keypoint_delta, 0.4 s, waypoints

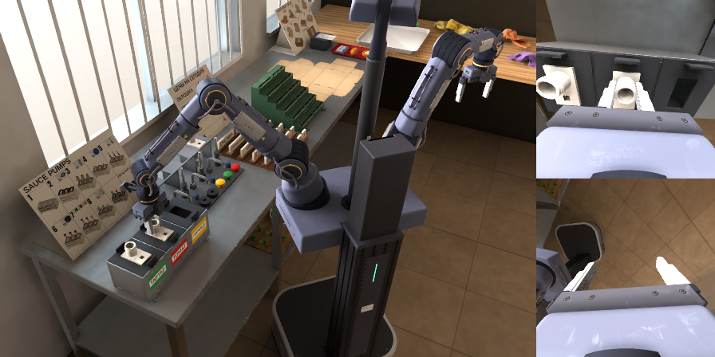R 774 855 1594, 0 100 0, 95 0 30, 110. L -371 1086 1125, 0 100 0, 47 0 88, 33. Base. Camera 1232, 0 62 79, 100 0 0

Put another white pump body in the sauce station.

R499500500 L500499501508500515492500485 B500500500
